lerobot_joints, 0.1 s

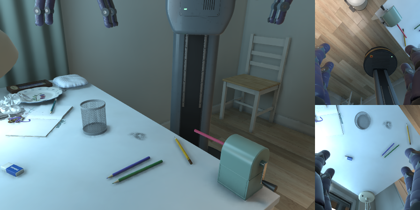R joints 115 63 -104 90 -79 98 116, 604 -315 366, 0 0 -100, 0 100 0, 151, tips 22 -87 176, 22 87 176, -22 87 176, -22 -87 176. L joints 114 53 -102 87 -76 98 -57, 620 240 383, 0 0 -100, 0 -100 0, 151, tips 22 88 176, 22 -88 176, -22 -88 176, -22 88 176. Torso joints 622. Camera 1217 -35 402, -92 -11 -38, -13 99 1
{"right_j1.pos": 114.8, "right_j2.pos": 62.7, "right_j3.pos": -104.1, "right_j4.pos": 89.6, "right_j5.pos": -78.9, "right_j6.pos": 98.2, "right_j7.pos": 116.2, "right_grip.pos": 100, "right_thumb_x.pos": 22.1, "right_thumb_y.pos": -87.4, "right_thumb_z.pos": 176.0, "right_index_x.pos": 22.1, "right_index_y.pos": 87.2, "right_index_z.pos": 176.1, "right_middle_x.pos": -22.1, "right_middle_y.pos": 87.2, "right_middle_z.pos": 176.1, "right_ring_x.pos": -22.1, "right_ring_y.pos": -87.2, "right_ring_z.pos": 176.1, "left_j1.pos": 114.0, "left_j2.pos": 53.3, "left_j3.pos": -102.3, "left_j4.pos": 86.7, "left_j5.pos": -76.2, "left_j6.pos": 98.0, "left_j7.pos": -57.1, "left_grip.pos": 100, "left_thumb_x.pos": 22.1, "left_thumb_y.pos": 87.6, "left_thumb_z.pos": 175.9, "left_index_x.pos": 22.1, "left_index_y.pos": -87.6, "left_index_z.pos": 175.9, "left_middle_x.pos": -22.1, "left_middle_y.pos": -87.6, "left_middle_z.pos": 175.9, "left_ring_x.pos": -22.1, "left_ring_y.pos": 87.7, "left_ring_z.pos": 175.9, "t1.pos": 622.4}

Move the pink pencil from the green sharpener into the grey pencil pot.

{"right_j1.pos": 114.0, "right_j2.pos": 61.8, "right_j3.pos": -104.0, "right_j4.pos": 90.1, "right_j5.pos": -78.8, "right_j6.pos": 97.3, "right_j7.pos": 116.1, "right_grip.pos": 95, "right_thumb_x.pos": 22.1, "right_thumb_y.pos": -78.4, "right_thumb_z.pos": 176.0, "right_index_x.pos": 22.1, "right_index_y.pos": 78.2, "right_index_z.pos": 176.1, "right_middle_x.pos": -22.1, "right_middle_y.pos": 78.2, "right_middle_z.pos": 176.1, "right_ring_x.pos": -22.1, "right_ring_y.pos": -78.2, "right_ring_z.pos": 176.1, "left_j1.pos": 113.9, "left_j2.pos": 53.3, "left_j3.pos": -102.3, "left_j4.pos": 86.6, "left_j5.pos": -76.2, "left_j6.pos": 97.9, "left_j7.pos": -57.2, "left_grip.pos": 100, "left_thumb_x.pos": 22.1, "left_thumb_y.pos": 87.6, "left_thumb_z.pos": 175.9, "left_index_x.pos": 22.1, "left_index_y.pos": -87.6, "left_index_z.pos": 175.9, "left_middle_x.pos": -22.1, "left_middle_y.pos": -87.6, "left_middle_z.pos": 175.9, "left_ring_x.pos": -22.1, "left_ring_y.pos": 87.7, "left_ring_z.pos": 175.9, "t1.pos": 622.4}
